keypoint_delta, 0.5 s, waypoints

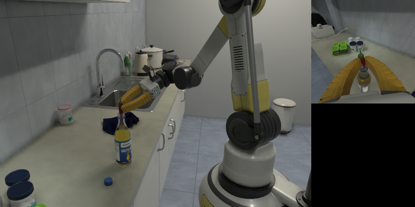R -136 363 913, -79 44 -43, -54 -15 83, 11. Camera 618, 0 35 94, 100 0 0

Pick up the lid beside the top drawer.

R500503500516506476484498524
